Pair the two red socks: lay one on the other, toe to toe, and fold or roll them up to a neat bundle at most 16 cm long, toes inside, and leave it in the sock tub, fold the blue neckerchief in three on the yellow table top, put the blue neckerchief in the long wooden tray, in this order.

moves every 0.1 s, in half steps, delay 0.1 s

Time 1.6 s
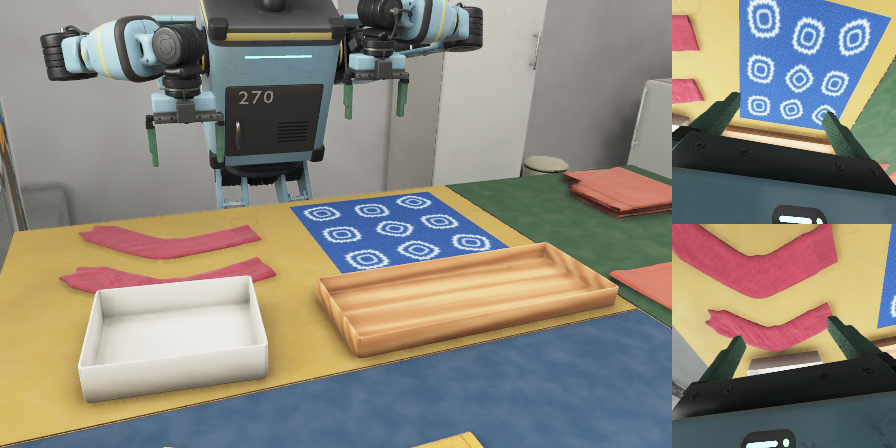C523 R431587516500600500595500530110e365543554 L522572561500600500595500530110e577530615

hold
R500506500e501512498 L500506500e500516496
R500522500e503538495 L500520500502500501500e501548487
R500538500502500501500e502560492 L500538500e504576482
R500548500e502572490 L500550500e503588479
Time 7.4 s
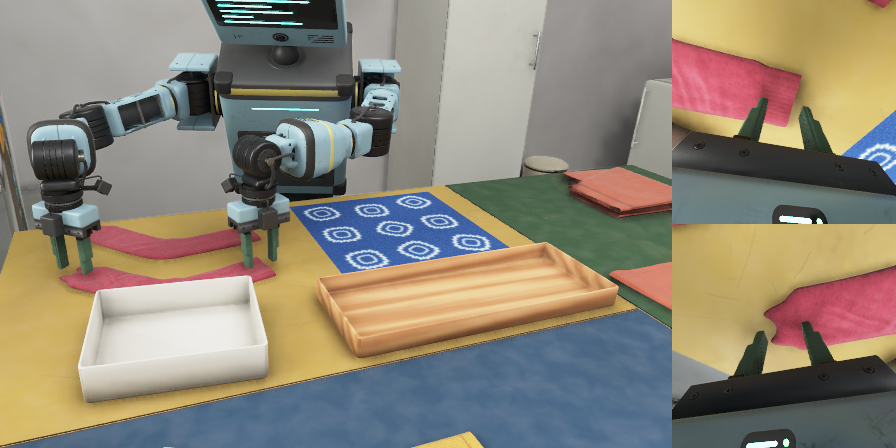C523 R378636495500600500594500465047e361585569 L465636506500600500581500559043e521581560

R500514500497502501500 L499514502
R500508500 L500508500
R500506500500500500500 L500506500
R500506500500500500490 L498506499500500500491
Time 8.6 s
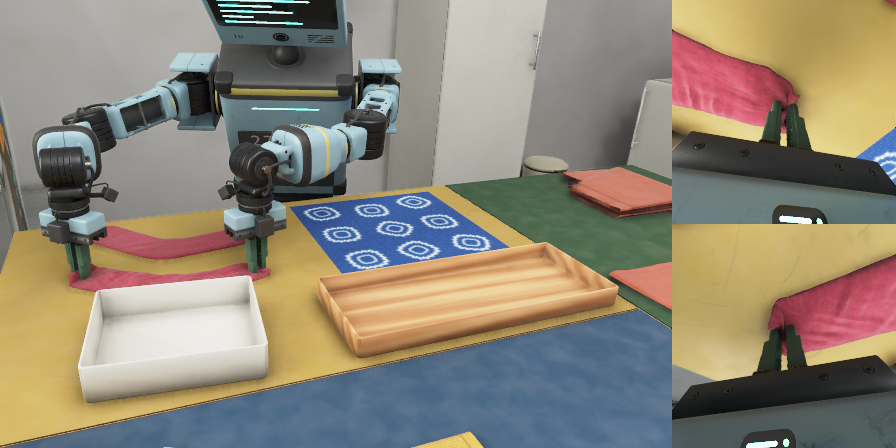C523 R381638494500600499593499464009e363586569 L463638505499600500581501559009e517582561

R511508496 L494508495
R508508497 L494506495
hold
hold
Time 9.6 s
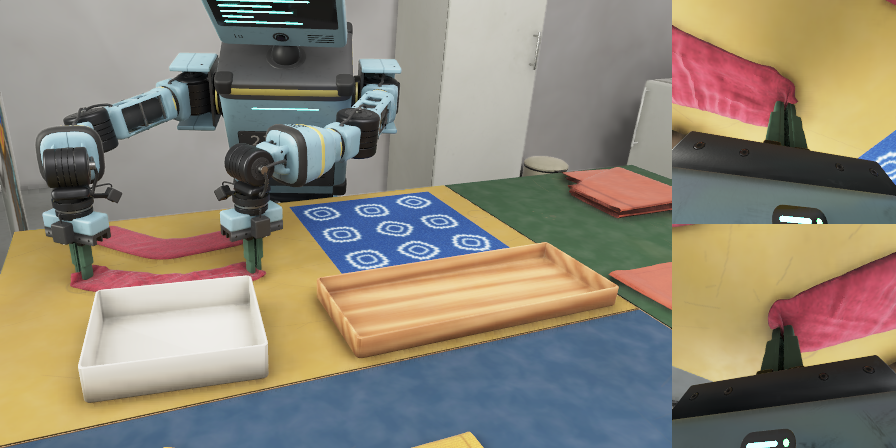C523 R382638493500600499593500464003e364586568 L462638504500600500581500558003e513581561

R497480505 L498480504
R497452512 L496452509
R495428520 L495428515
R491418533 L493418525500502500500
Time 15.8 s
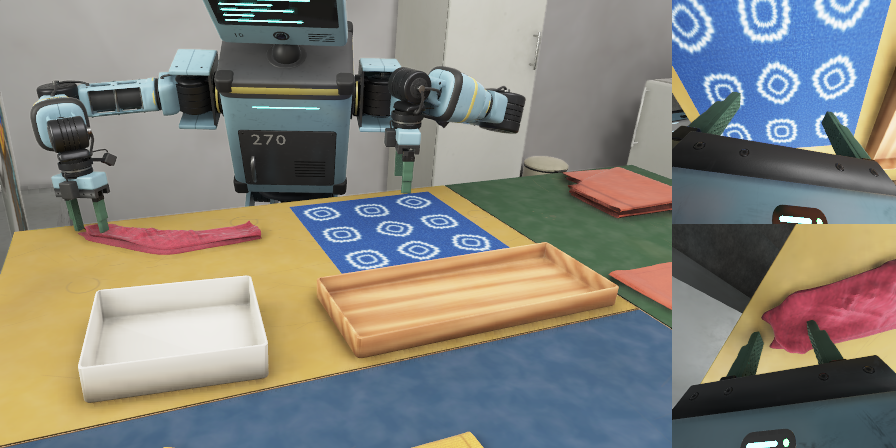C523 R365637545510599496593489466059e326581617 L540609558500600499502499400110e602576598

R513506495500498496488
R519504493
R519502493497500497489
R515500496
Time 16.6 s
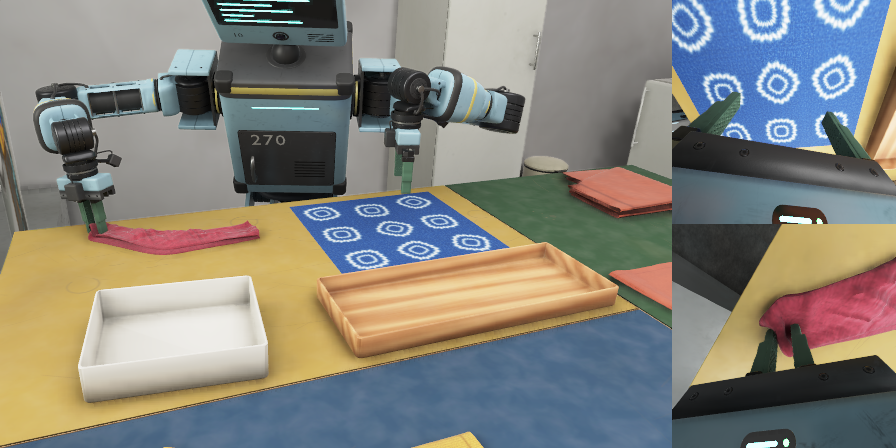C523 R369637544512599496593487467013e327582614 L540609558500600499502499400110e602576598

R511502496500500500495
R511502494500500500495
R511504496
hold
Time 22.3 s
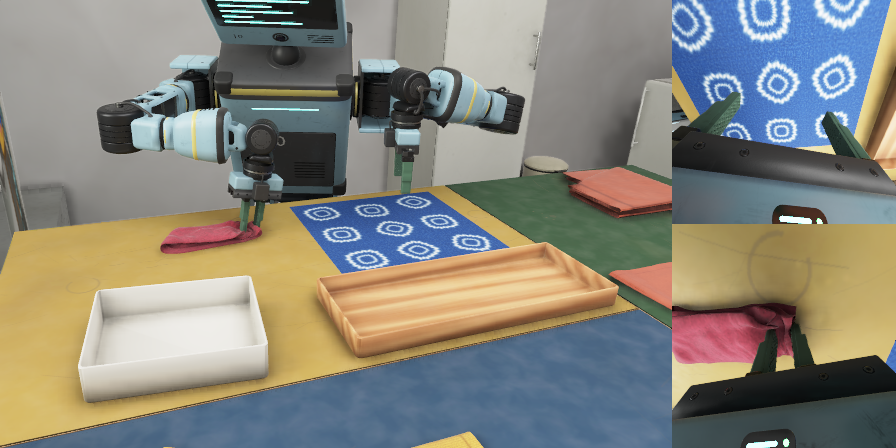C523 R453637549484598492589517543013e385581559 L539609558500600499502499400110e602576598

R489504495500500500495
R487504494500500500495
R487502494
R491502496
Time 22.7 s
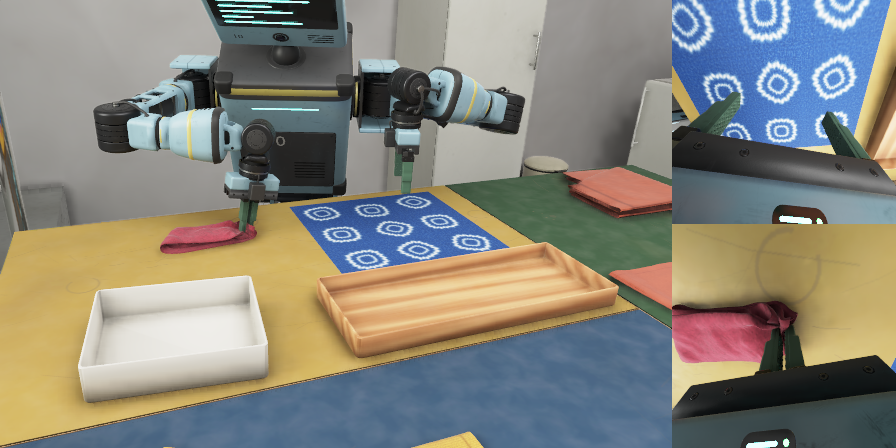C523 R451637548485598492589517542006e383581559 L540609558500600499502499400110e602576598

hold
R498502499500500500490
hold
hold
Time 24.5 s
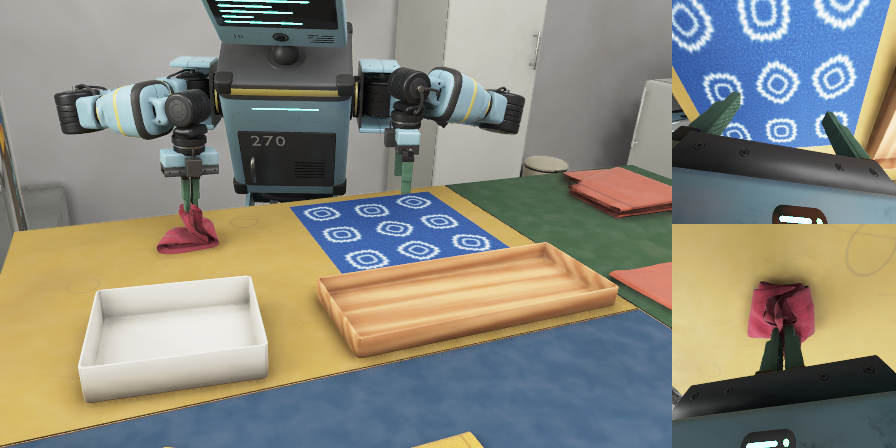C523 R423620535496600499590504543005e358576571 L539609558500600499502499400110e602576598

R464550483503500495519e478520519
R478544490e485512513
R484532492
R484518492
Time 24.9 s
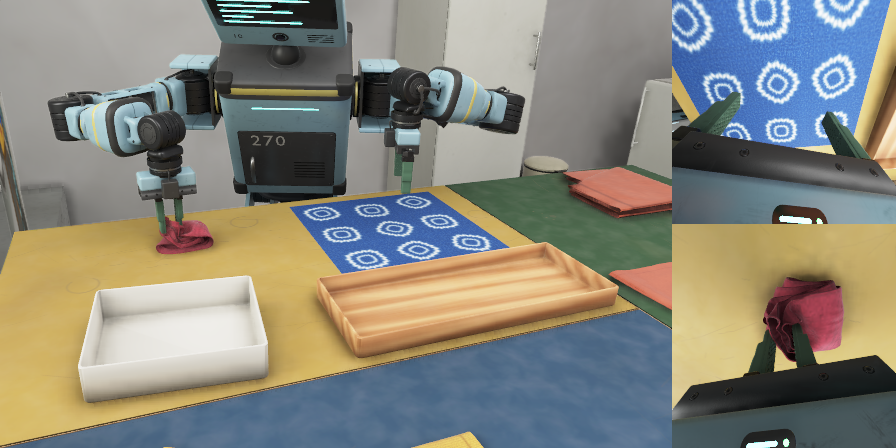C523 R414631531500600500590500543024e352581576 L539609558500600499502499400110e602576598

R478506490
R471498487
R465494484
R471496487
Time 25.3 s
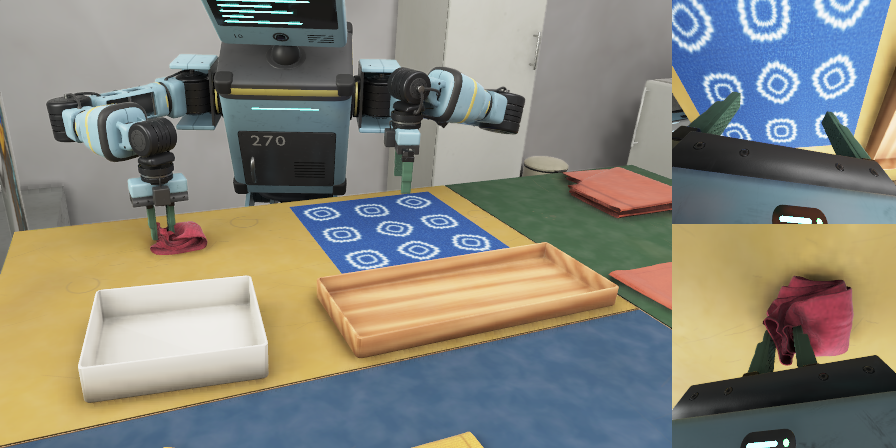C523 R409633529500600500590500543024e350581577 L540609558500600499502499400110e602576598

R480496491
R489498495
hold
hold
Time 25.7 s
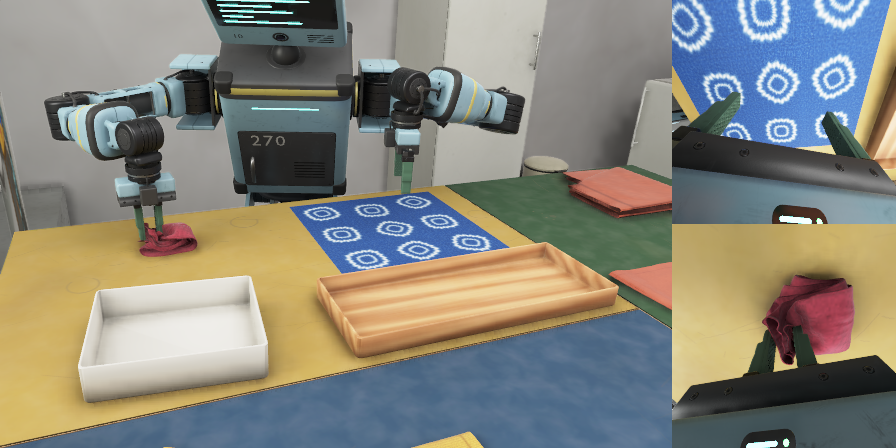C523 R405632526500600500590500543024e349580579 L539609558500600499502499400110e602576598

hold
R504490502500502500500
R507478503500506500500
R515466505500520500500
R519462507500538500540
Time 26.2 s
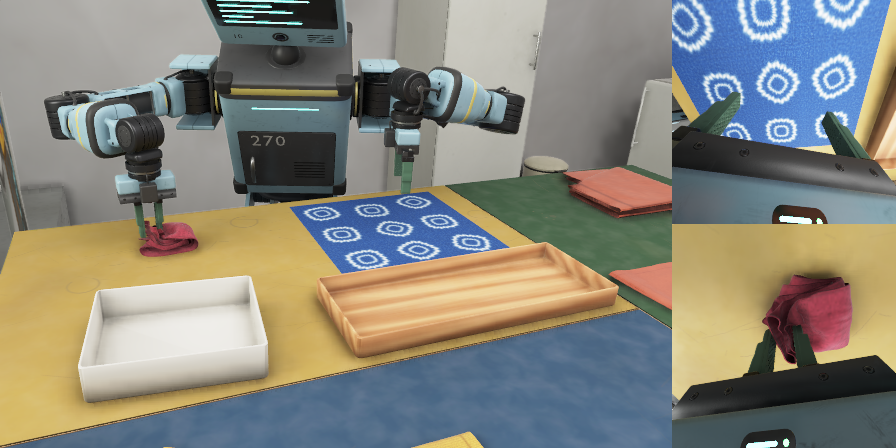C523 R405629527500600500591500541024e349580578 L539609558500600499502499400110e602576598

R518470508500556500540
R518486508500568500540
R518496508500578500540e508494493
R518500508500582500540e504494495
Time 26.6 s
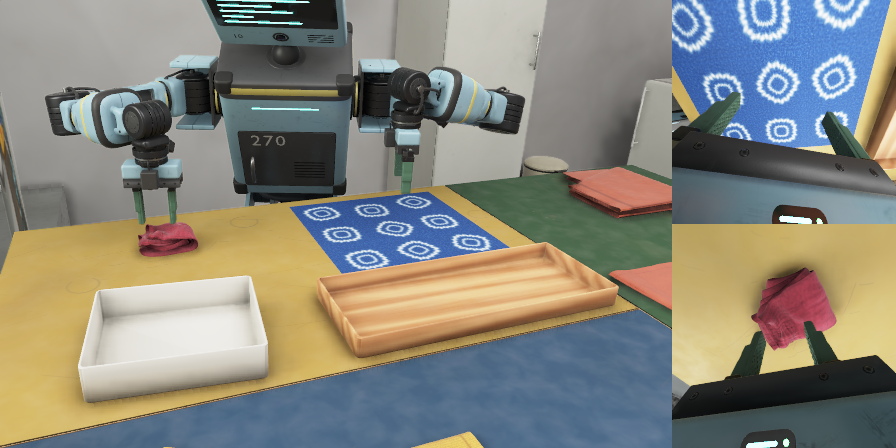C523 R409623528500600500600500504060e351578577 L539609558500600499502499400110e602576598

R516500508500582500536e507496494
R515500507501580498500
R515500507498580499500
R516502508500576500500
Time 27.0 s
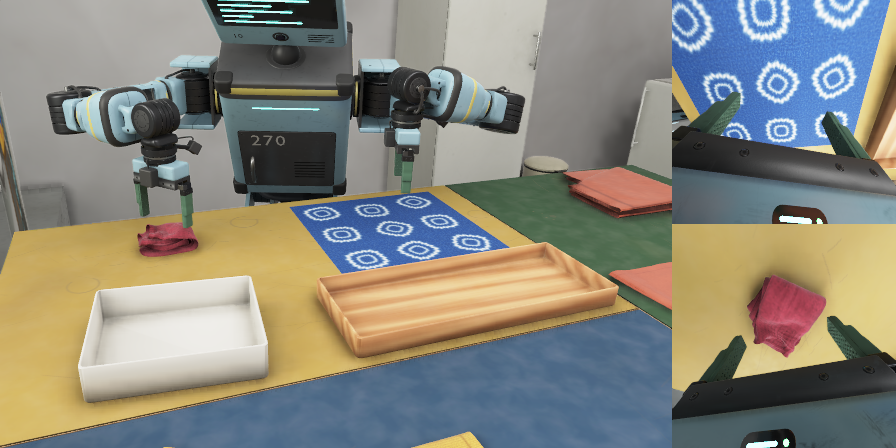C523 R413623530500600500580500440110e352577576 L539609558500600499502499400110e602576598

R520506509500564500500
R522512510500552500500
R518514508500532500500
R513512506500512500500
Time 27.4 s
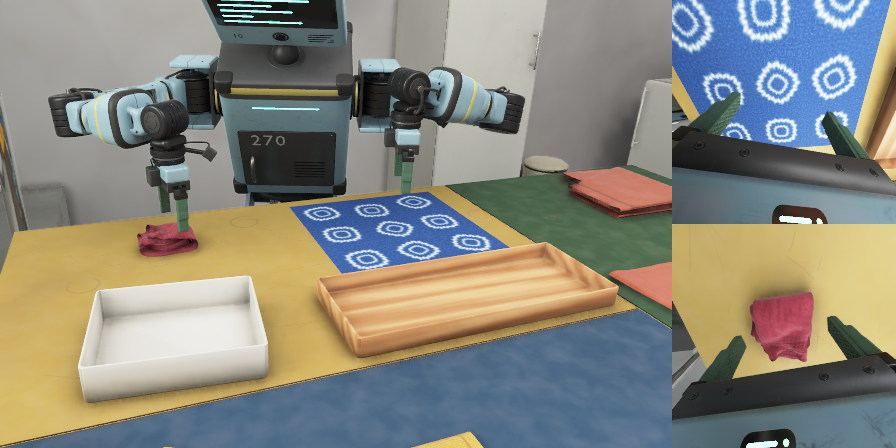C523 R417625532500600500546500411110e354578574 L539609558500600499502499400110e602576598

R507508503
hold
hold
hold
R493496497501504498500
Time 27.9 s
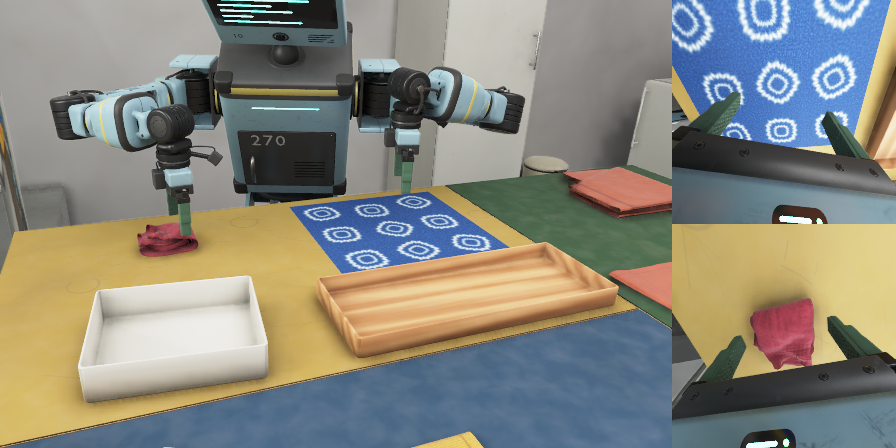C523 R419626533500600500544500410110e354579574 L539609558500600499502499400110e602576598

R483494494501506498500
R471494491500508500500
R467498489500508500500
R471502491500508500500
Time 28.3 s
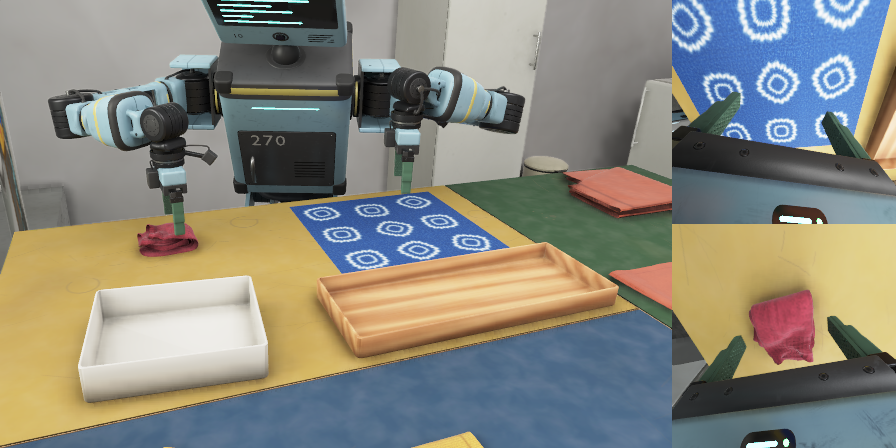C523 R415626532500600500540500409110e353579575 L539609558500600499502499400110e602576598

R479506493500506500500
R489504495
hold
hold
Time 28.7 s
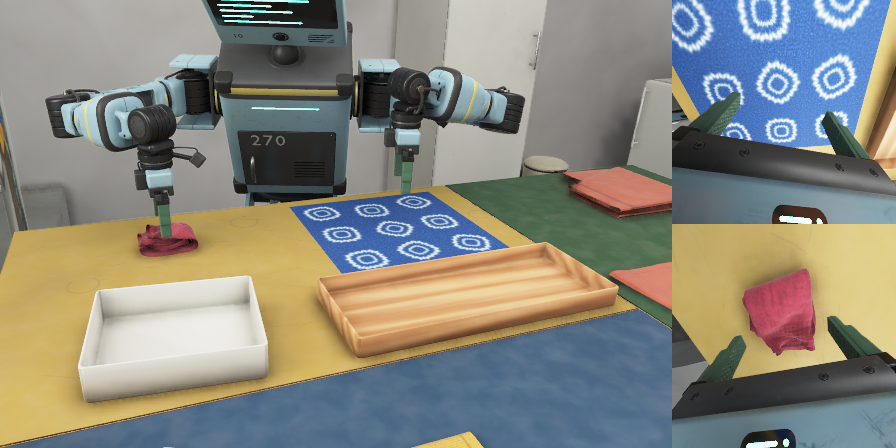C523 R411626530501600500536500407110e350579577 L539609558500600499502499400110e602576598

R500514500500496500500e497498503
R500530500500494500500
R500542500499496502500
R502548501
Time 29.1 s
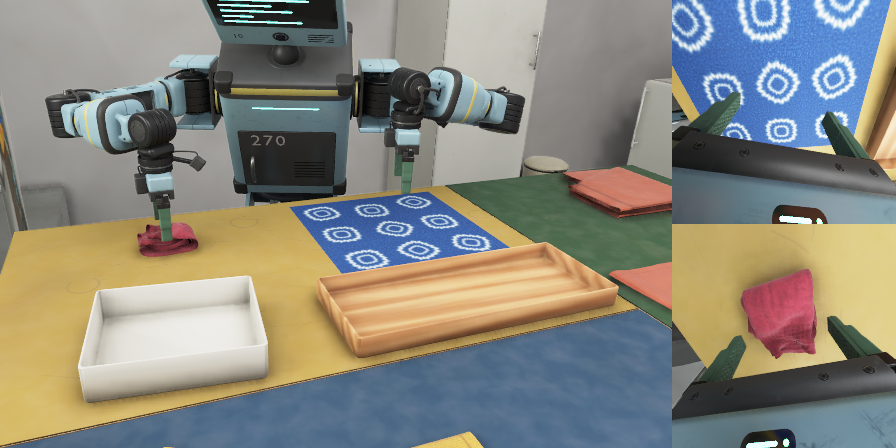C523 R411629530500600500538500408110e350579577 L539609558500600499502499400110e602576598

R502542501
R500528500
hold
R500504500
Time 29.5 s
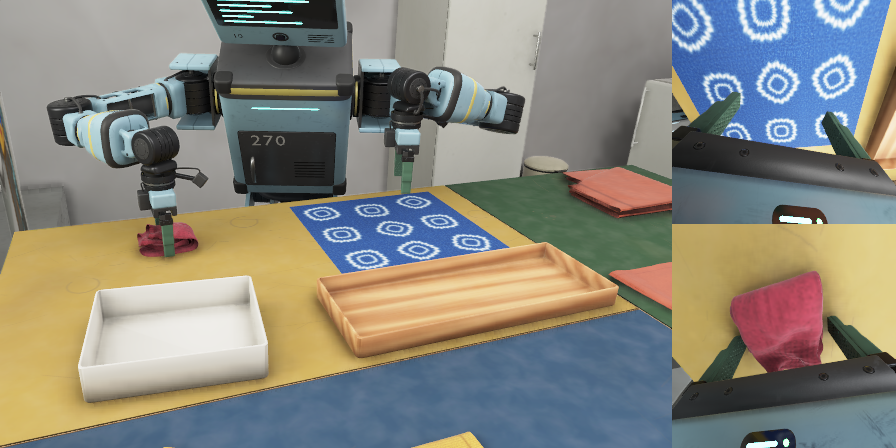C523 R411638530500600500539500408110e350583577 L539609558500600499502499400110e602576598

R500504500500500500460
R499504502500500500460
R500504500498500499460
R498504499498500499490
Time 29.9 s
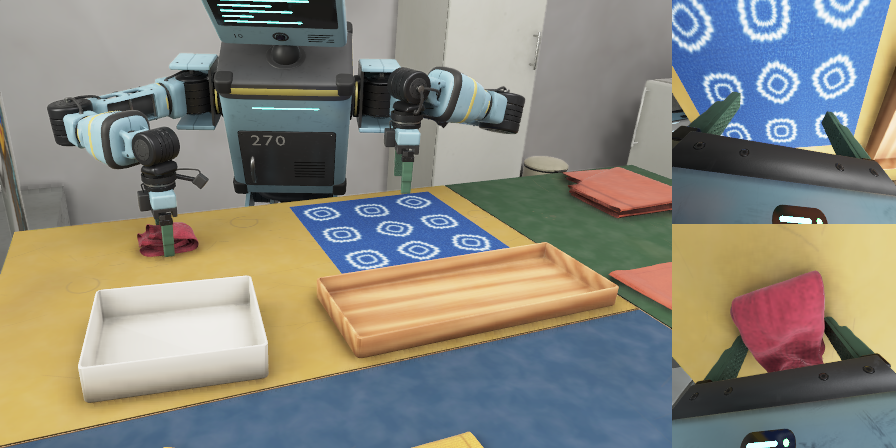C523 R411638530499600501539501408093e351583577 L539609558500600499502499400110e602576598

R499504497498500499490
R501504498498500499490
R500504500498500499490
R500504500498500499490
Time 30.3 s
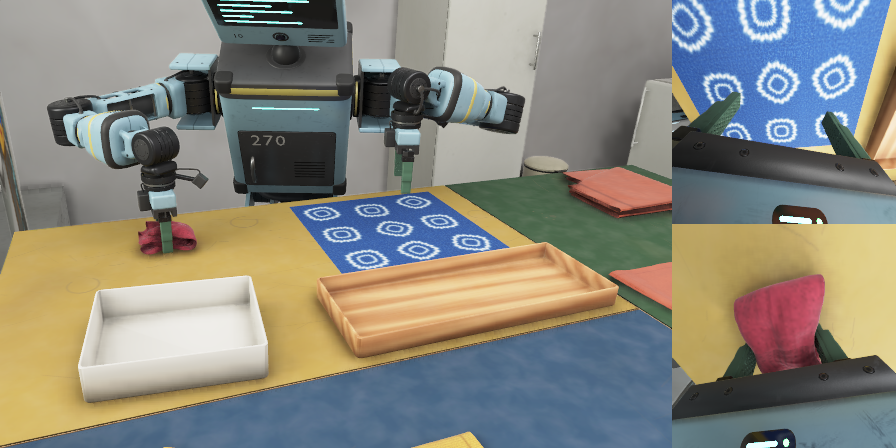C523 R411638530499600500539500408063e350583577 L539609558500600499502499400110e602576598

R500504500500500500490
R500504500500500500490
R501504498498500499490
R501504498498500499490
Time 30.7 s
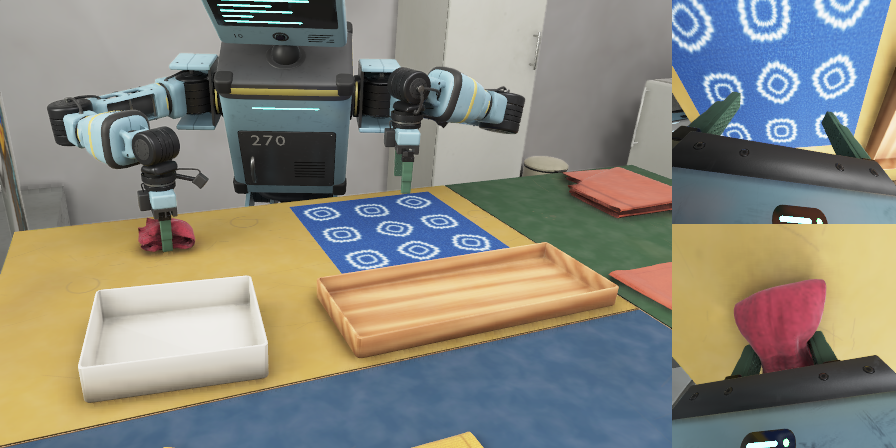C523 R411638530499600500539501408051e351583577 L539609558500600499502499400110e602576598

R498504499500500500490
R498504499500500500490
R500504500498500499490
R500504500498500499490
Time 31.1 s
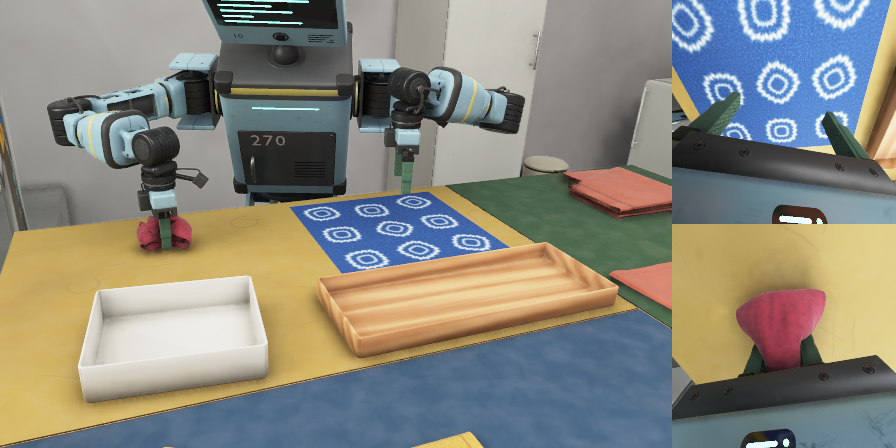C523 R411638530499600500539500408032e350583577 L539609558500600499502499400110e602576598

R500504500501500498493
hold
hold
hold
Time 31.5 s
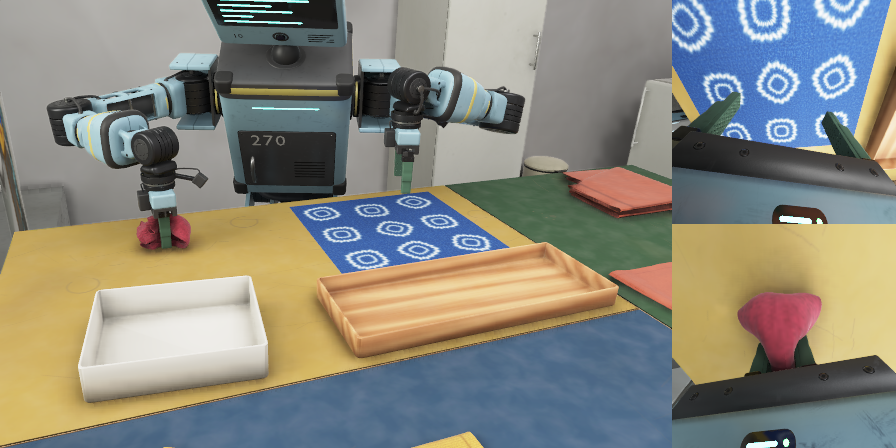C523 R411638530500600500540500408021e350583578 L539609558500600499502499400110e602576598

R499496497
R499482497
R501458498
R502434496
R503418488
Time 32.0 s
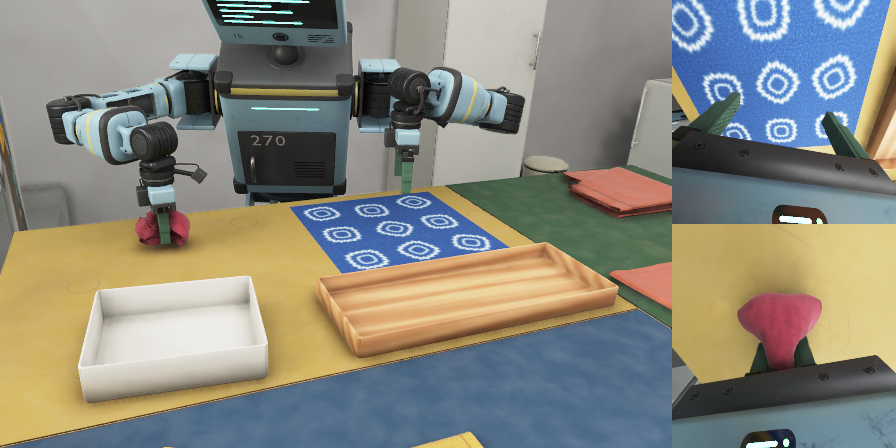C523 R411631530500600500540500408021e350580577 L539609558500600499502499400110e602576598

R506416477
R510428469e525464479
R512452470499500502500e524468482
R506474478e517484488
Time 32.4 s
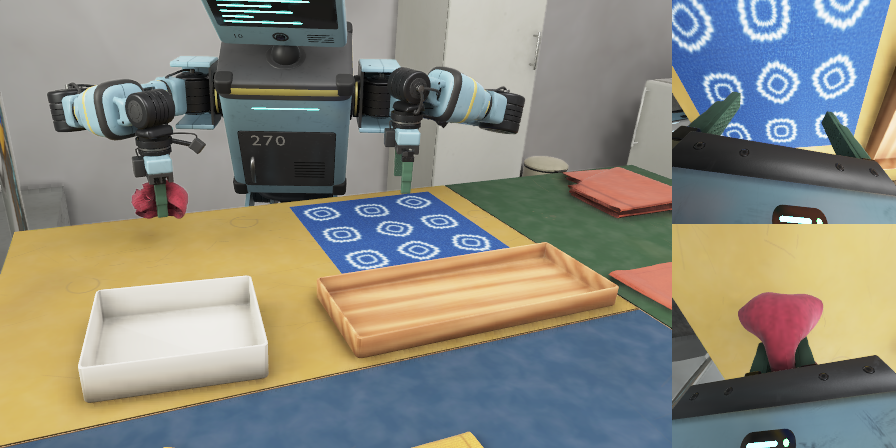C523 R412615525500600500540500408021e355573573 L539609558500600500502500400110e602576598

R502490490
hold
hold
hold
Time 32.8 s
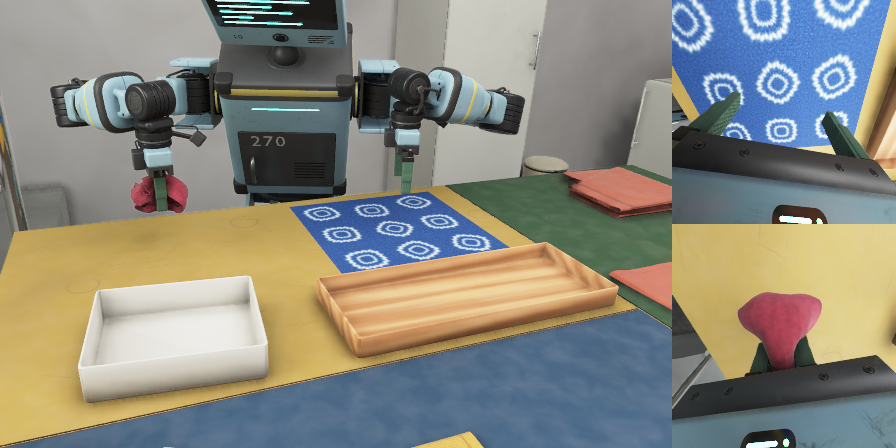C523 R413613523500600500540500408021e356572573 L539609558500600499502499400110e602576598

B501502504
B503507515
B506515531
B509524546
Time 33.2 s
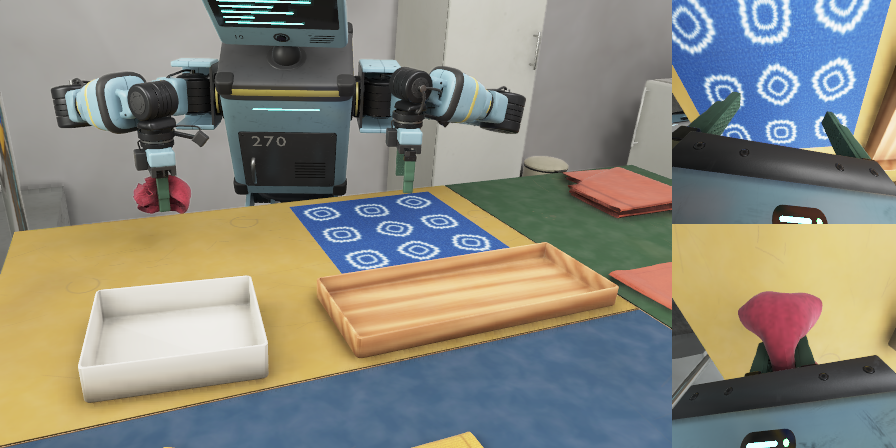C523 R416613522500600500541500409021e359572570 L542609559500600499504499400110e605576600

B511529556
B512532561
B512532562
B511529557
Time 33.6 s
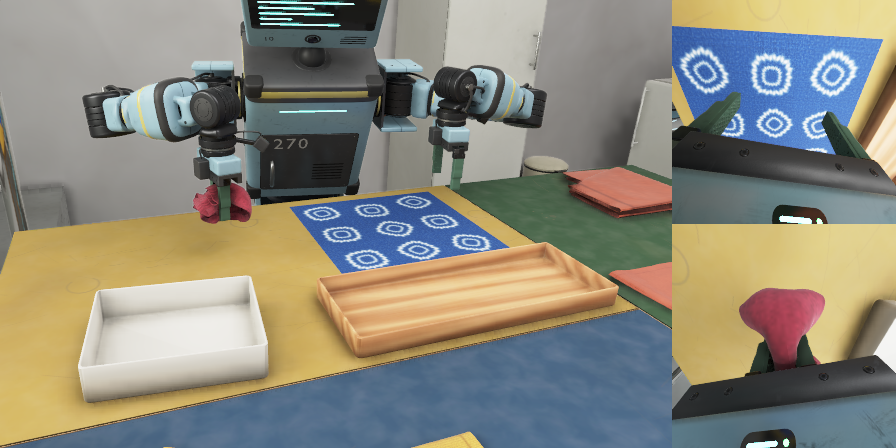C523 R456613510500600500557500418021e395572545 L573609569500600499522499402110e630576624

B509523547
B506517533
B503509517
hold
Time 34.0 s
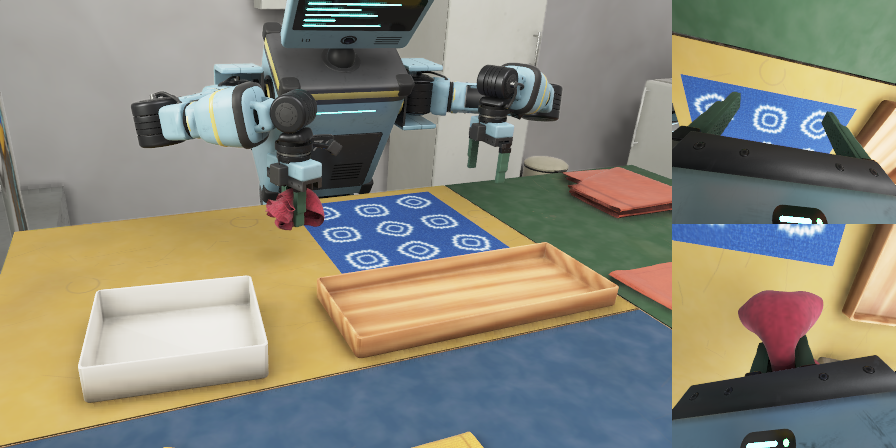C523 R484613507500600500566500425021e414572536 L593609580500600499534499406110e640576638

hold
hold
hold
hold
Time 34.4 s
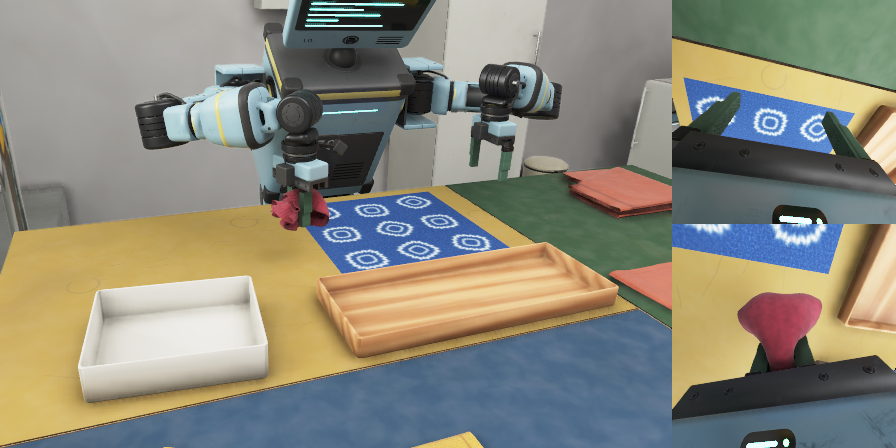C523 R485613507500600500567500425021e415572536 L593609581500600499534499406110e640576639

hold
hold
hold
hold
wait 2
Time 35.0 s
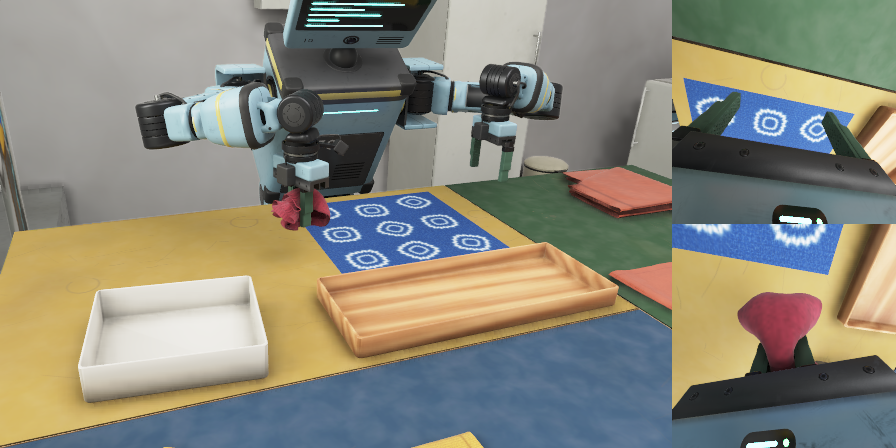C523 R485613507500600500567500426021e415572536 L594609581500600499534499406110e640576639

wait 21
R491500487498502499500
R480500471496506498500
R464500448495510497500
R453500430492514498500
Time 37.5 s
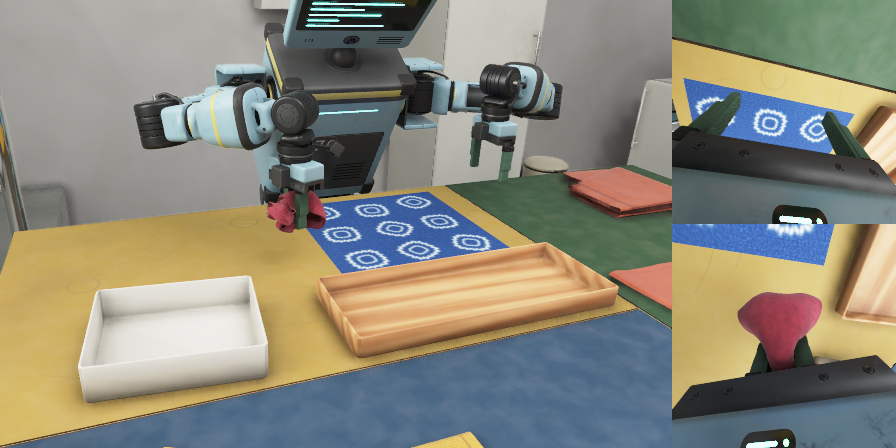C523 R481613501501600497563497423021e413572536 L594609581500600499534499406110e640576639

R442500411490520498500
R435500402488522497500
R431498397488522497500
R429498397488522497500
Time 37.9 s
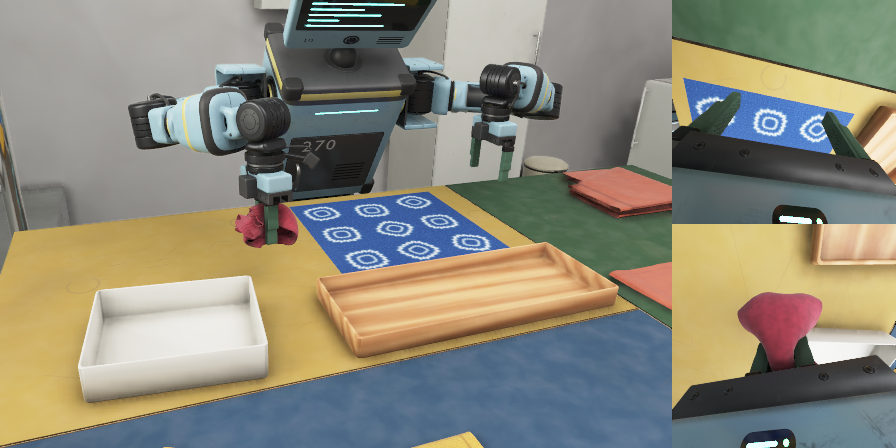C523 R467613480502599490550490414021e411573537 L594609581500600499534499406110e640576639

R433498401487522499500
R436500404487522499500
R435500402486522496500
R435502402486522496500
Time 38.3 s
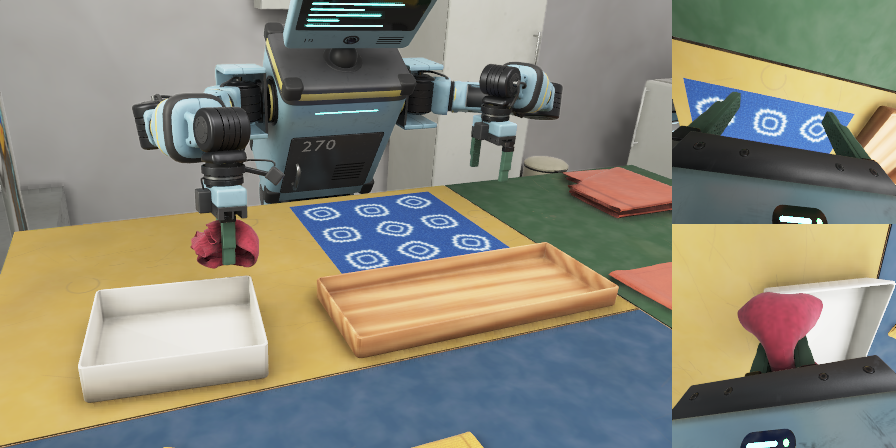C523 R455613462501599483537484409020e413572536 L594609581500600499534499406110e640576639

R447512414490518498500
R460526433492514498500
R480544458494508499500
R491556476496504500500
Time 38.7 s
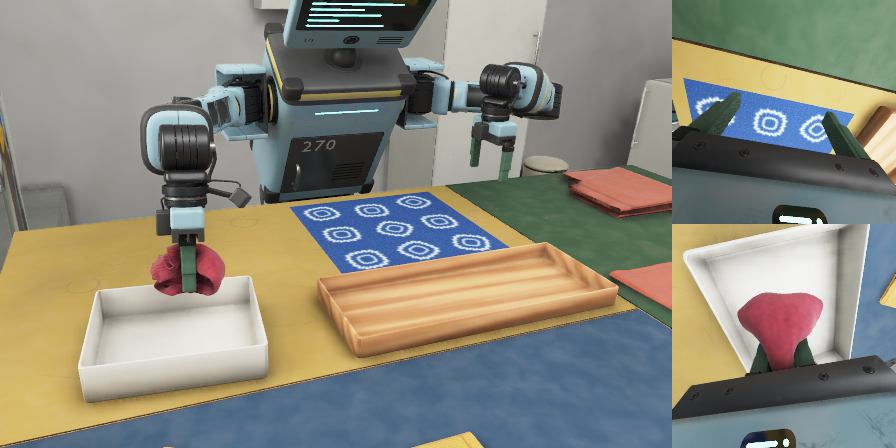C523 R444617446501597477526477406020e425572533 L594609581500600499534499406110e640576639

R500562485
R501564489499502502540
R503552493500502500540
R501534494500502500540
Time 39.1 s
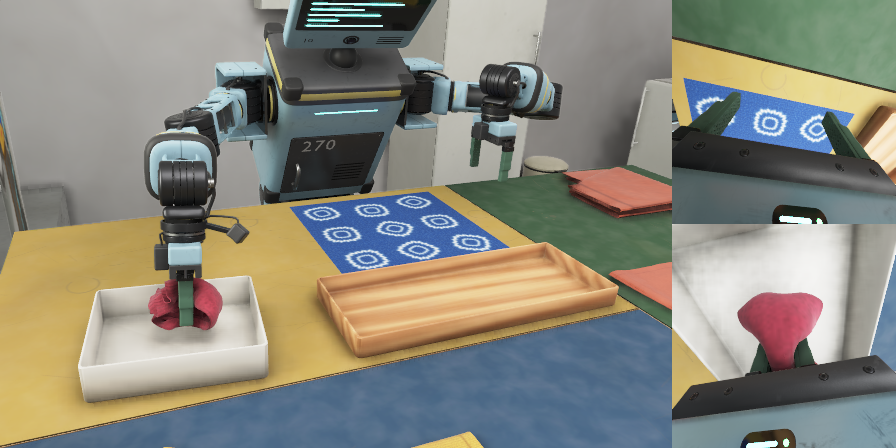C523 R444631443500597476525477406030e430578532 L594609581500600499534499406110e640576639

R500514496498500499540
R501502498500500500540
R500496500500500500540
R503494499500500500530
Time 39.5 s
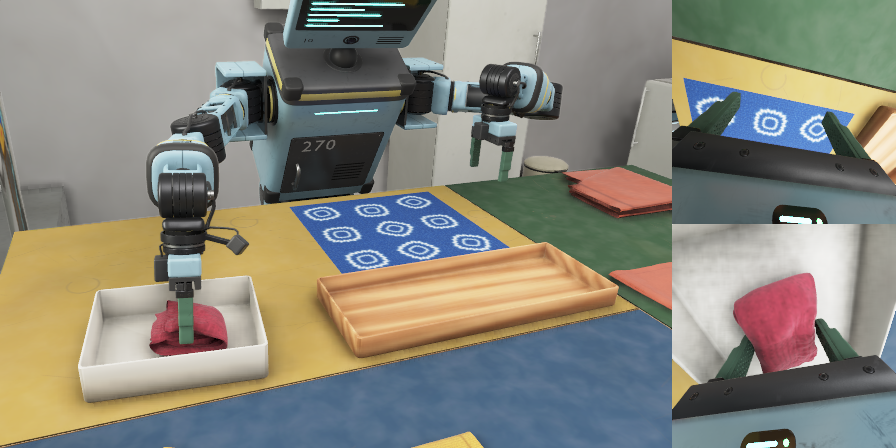C523 R444634442500597476524477406087e433580532 L594609581500600499534499406110e640576639

R500494500
R500494500
R500496500
R500498500
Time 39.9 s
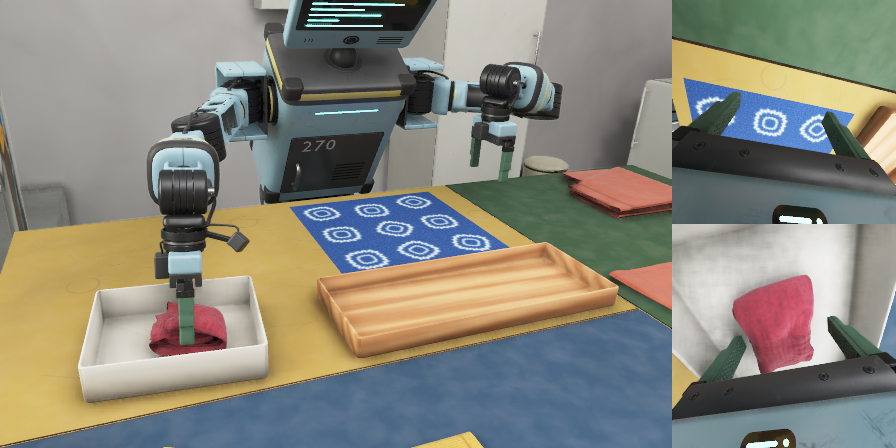C523 R443632442500597476524477406110e433579532 L594609581500600499534499406110e640576639

hold
hold
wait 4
R500488500
R500472500
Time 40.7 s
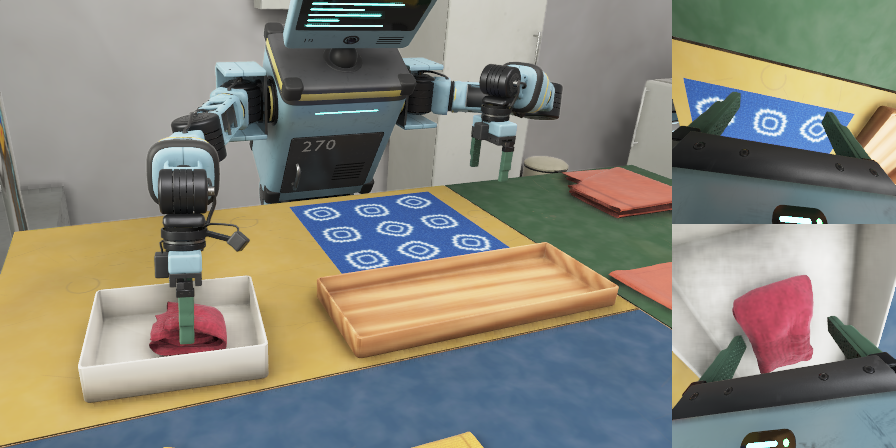C523 R444631442500597476524477406110e433579532 L594609581500600499534499406110e640576639

R499448502
R502430505
R509428524504500500500
R517442545511500501500
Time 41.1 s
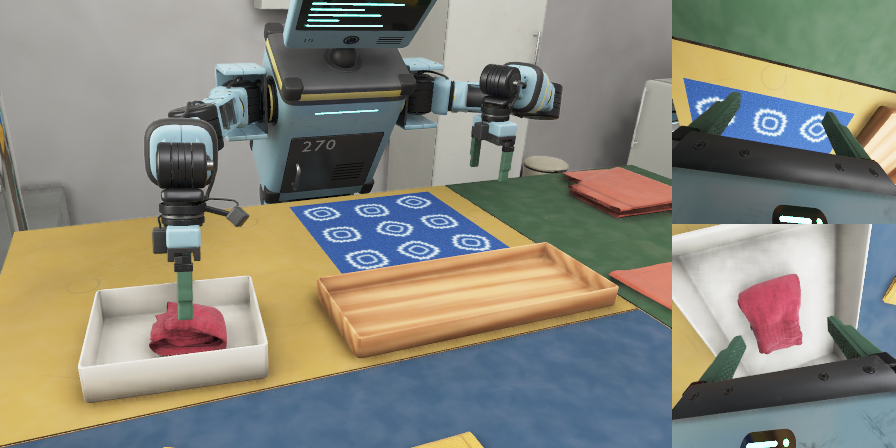C523 R444620443501597476524477406110e432574532 L594609581500600499534499406110e640576639

R525462571515500500500
R532482592520498500500
R537492605522498499500 L497502501
R544498615522498499500e447502515 L495504502
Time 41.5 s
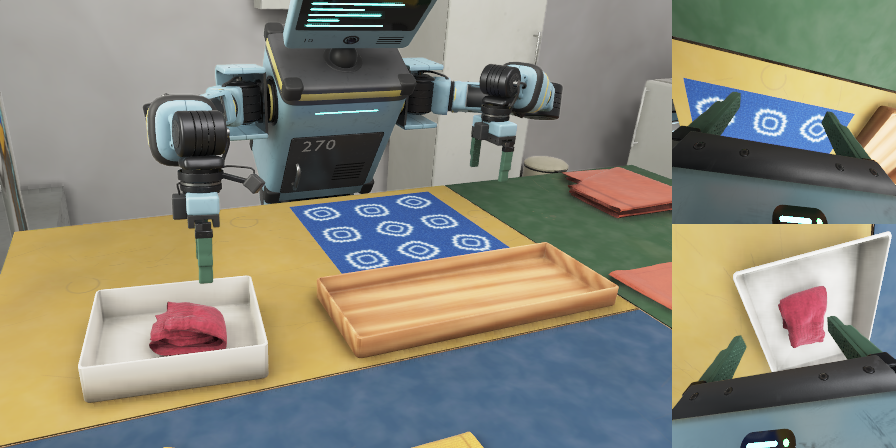C523 R451612462500599490525490404110e416572535 L593609581500600499534499406110e640576639

R549504617520498500500e452504518 L488508503
R554512617513498500500e458508516 L479514503
R555518614509498500500 L470518504
R556520612504498500500 L464520506
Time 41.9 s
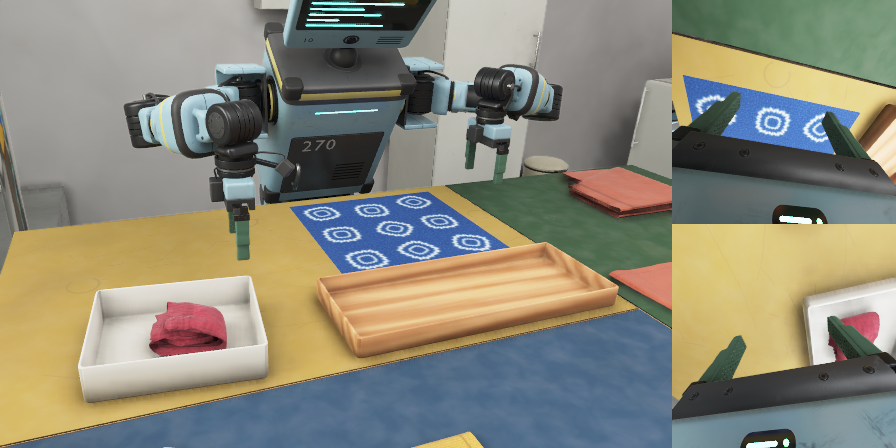C523 R461614484500600498527498404110e408573538 L590612581500600500534500406110e640577638

R557518610503496499500 L463522505
R559520611503496499500 L464524506
R559522611503496499500 L464522506
R559522611 L464522507
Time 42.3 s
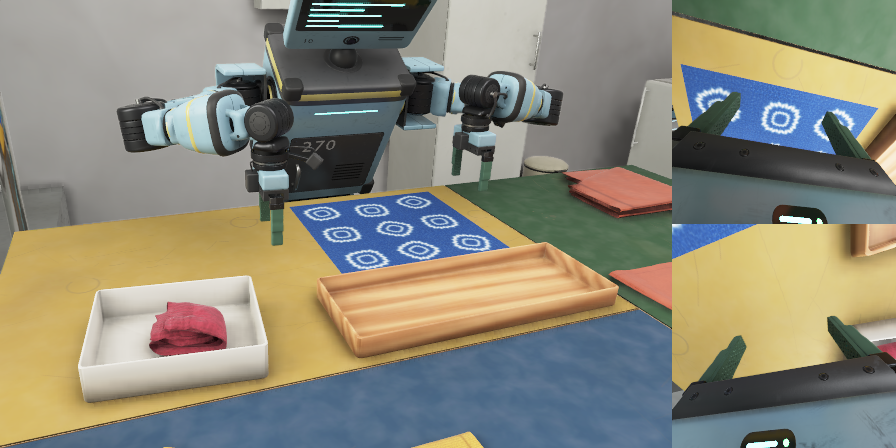C523 R473618508499600499529499404110e404575540 L582616583500600499534499406110e639579633

R558520608501496498500 L464522507
R560520609e526502488 L464524506
R559520611503496499500 L463524505
R562520614503496499500 L460524506
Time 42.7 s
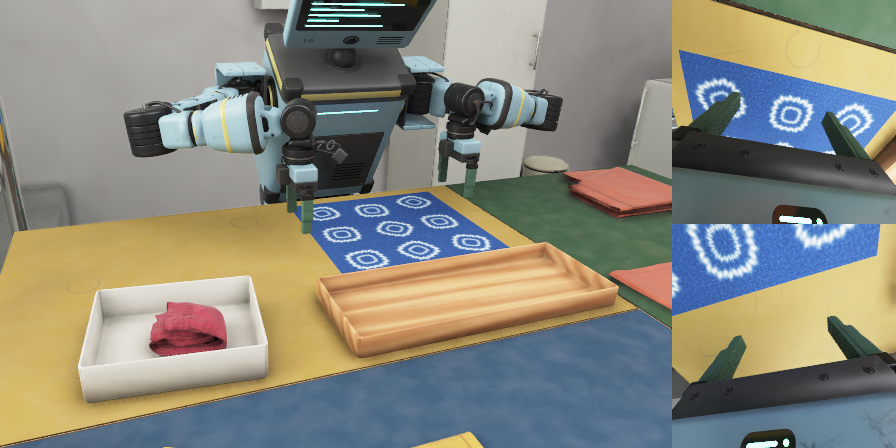C523 R487622534500600499532499405110e410577537 L573622584500600499534499406110e636582627

R560524614502496501500 L462524507
R556522607500496500500 L464526507
R549526595 L464528506
R538530575 L467532505
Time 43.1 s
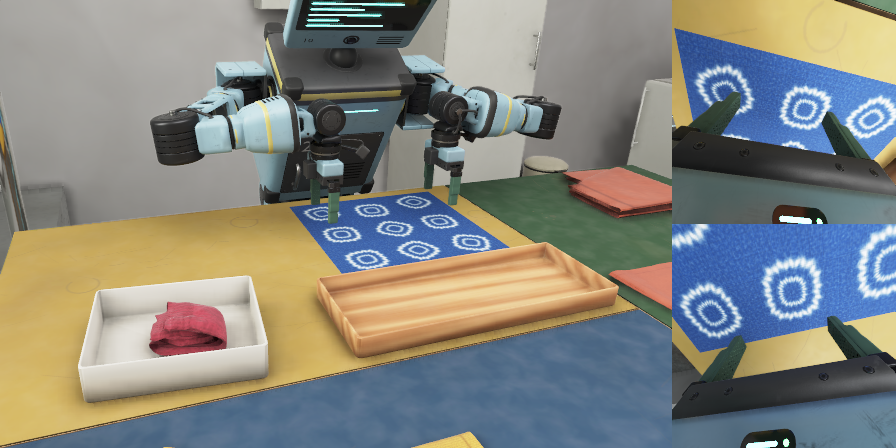C523 R497627555500600499534499406110e422579534 L566627585500600499534499406110e634584622

R527530552503498499500e545512494 L473532505503500499500e488512479
R515524529 L483526503
R506516511 L491514500500500500500
L496506500
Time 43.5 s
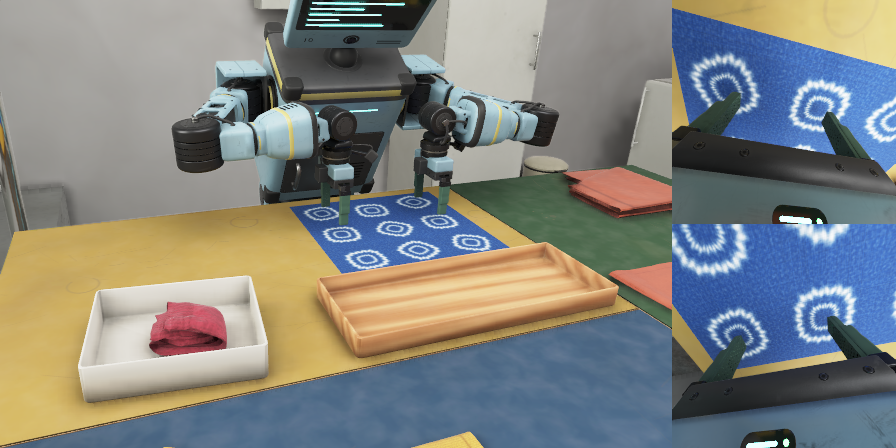C523 R502633565500600500535500406110e433582532 L561633586500600500534500406110e631588617

hold
hold
R500502500 L502502501
R501514498 L502514501
R501524498 L502526501
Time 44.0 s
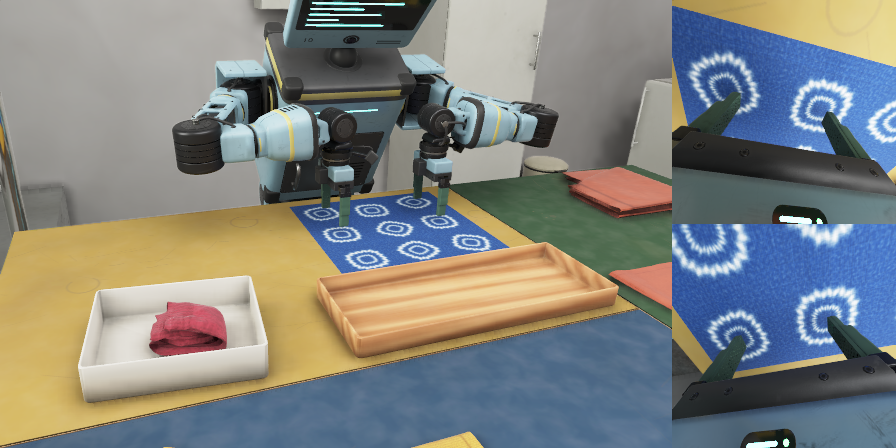C523 R502633565500600500535500406110e433583532 L561634586500600500534500406110e631588617

R501528498 L500528500
R500524500 L500524500
R500516500 L500518500
R500512500
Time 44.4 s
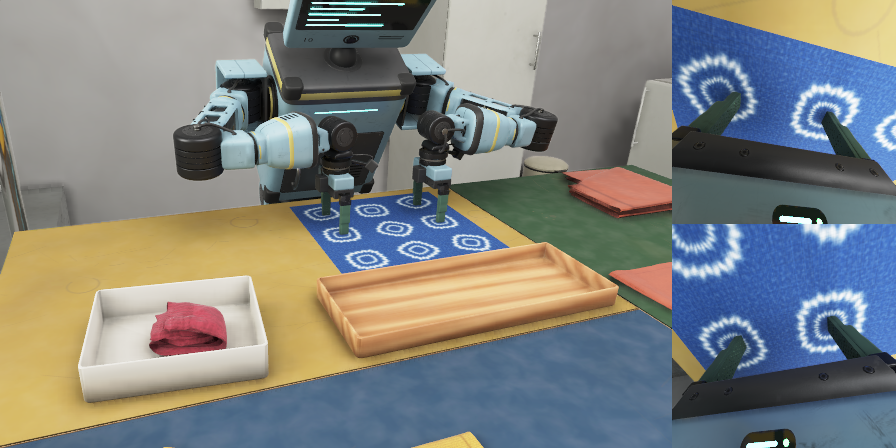C523 R503638565500600500535500406110e433586532 L561638586500600500534500406110e631591618

L502512501
R500508500500502500494 L500508500500500500495
R502508496 L501508498
R501506494500500500494 L503506495500500500493
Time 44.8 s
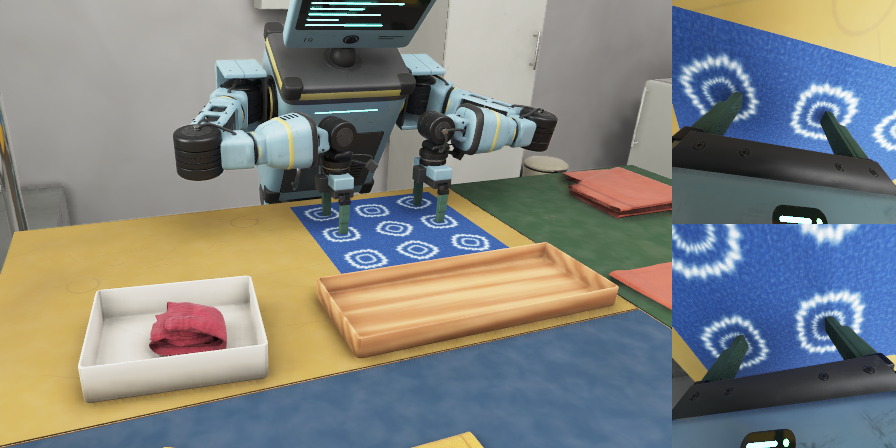C523 R503638564500600500534500406104e433586532 L561638586500600500534500406105e631591618

R502506492 L503506493
R502506490500500500494 L503506493500500500494
R502506490 L504506491
R502506490500500500494 L504506491501500498494
